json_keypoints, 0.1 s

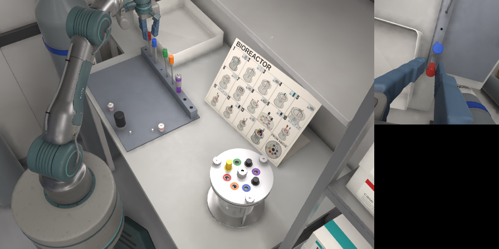R 700 177 174, 0 -1 -100, -91 43 0, 25. Base. Camera -248 -668 1223, 50 34 -80, 56 -83 0
{"arm": {"points": [700.3, 178.5, 293.8, 720.4, 167.8, 173.9, 680.1, 186.7, 173.7]}, "base": [0.0, 0.0, 0.000]}

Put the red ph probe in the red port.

{"arm": {"points": [700.6, 177.6, 293.3, 712.8, 171.1, 173.3, 687.0, 183.2, 173.4]}, "base": [0.0, -0.2, 0.000]}
